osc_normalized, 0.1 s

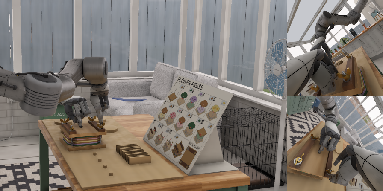R 697 -40 121, 17 -4 -98, 24 97 0, 19, tips 15 26 135, 16 75 136, 7 47 80, -11 43 71. L 639 24 84, 22 -54 -81, -29 76 -58, 0, tips 23 -48 87, 20 -49 134, 6 -47 81, -10 -43 72. Base. Camera 274 -1629 526, 34 92 -19, 94 -34 3

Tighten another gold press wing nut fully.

[0.000, 0.000, 0.000, 0.000, 0.000, 0.000, 0.64, 0.000, 0.000, 0.000, 0.000, 0.000, 0.000, 0.000, 0.000, 0.000, 0.000, 0.000, 0.000, 0.000, 0.000, 0.000, 0.000, 0.000, 0.000, 1.00, 0.000, 0.000, 0.000, 0.000, 0.000, 0.000, 0.000, 0.000, 0.000, 0.000, 0.000, 0.000, 0.000, 0.000, 0.000]
